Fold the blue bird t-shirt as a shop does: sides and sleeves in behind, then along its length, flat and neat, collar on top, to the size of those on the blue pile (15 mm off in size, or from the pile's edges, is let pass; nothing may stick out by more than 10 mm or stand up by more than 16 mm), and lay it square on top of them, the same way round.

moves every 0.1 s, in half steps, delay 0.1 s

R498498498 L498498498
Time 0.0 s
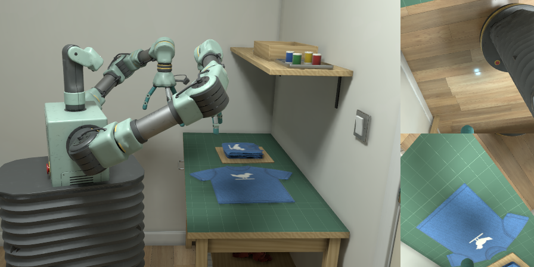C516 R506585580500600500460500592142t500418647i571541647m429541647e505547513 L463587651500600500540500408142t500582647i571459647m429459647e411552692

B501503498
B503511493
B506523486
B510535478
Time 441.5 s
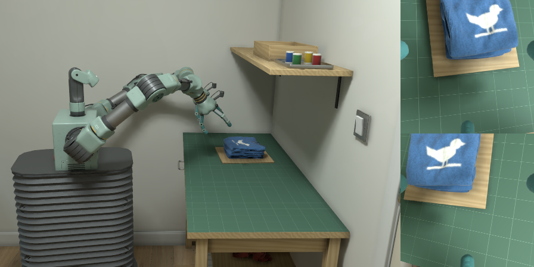C516 R520616706554579530482545412130t500427646i563536647m437537646e451564628 L514616752560579485540455420130t500573647i563464647m437464647e415587785

hold
hold
hold
hold
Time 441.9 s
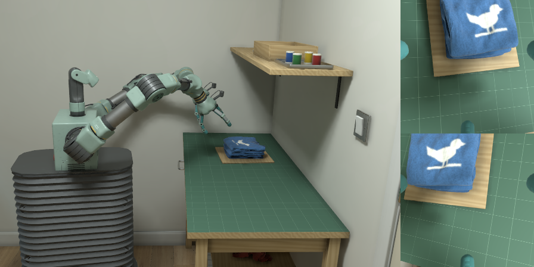C516 R521616706554579530482545412130t500427646i563536647m437537646e451564628 L514616752560579485540455420130t500573647i563464647m437464647e415587785

hold
hold
hold
hold
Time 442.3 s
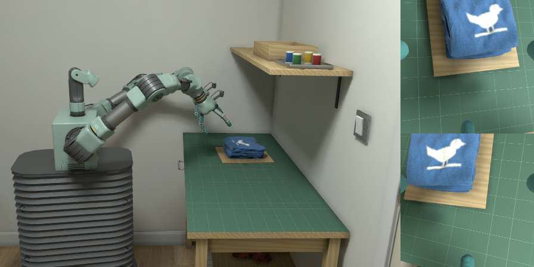C516 R520616706554579530482545412130t500427646i563536647m437537646e451564628 L514616752560579485540455420130t500573647i563464647m437464647e415587785

done
